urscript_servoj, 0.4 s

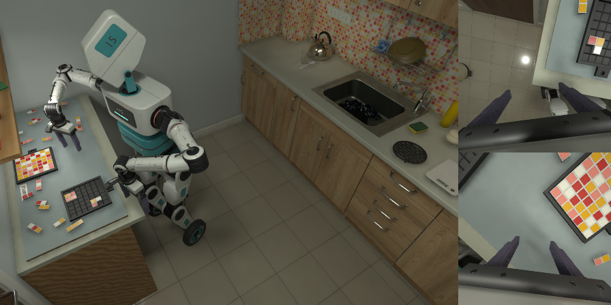R joints 62 83 -70 133 82 -86 29, 314 -331 67, 0 0 -100, 35 -94 0, 82. L joints 119 66 -123 130 95 -77 61, 341 270 106, 0 0 -100, 0 -100 0, 128. Torso joints 394. Base. Camera 705 1091 1256, -55 -43 -72, -63 78 1
servoj([1.0806, 1.4434, -1.2231, 2.3130, 1.4344, -1.5056, 0.5078]) # right
rq_move(92) # right
servoj([2.0770, 1.1450, -2.1553, 2.2763, 1.6529, -1.3511, 1.0618]) # left
rq_move(0) # left
set_torso([0.394])
set_base([0.000, 0.000, 0.0000])

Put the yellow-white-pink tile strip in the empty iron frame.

servoj([1.0672, 1.8961, -1.3347, 2.3411, 1.5132, -1.2901, 0.4534]) # right
servoj([2.0789, 1.1439, -2.1544, 2.2771, 1.6538, -1.3532, 1.0635]) # left
set_base([0.000, 0.000, -0.0001])
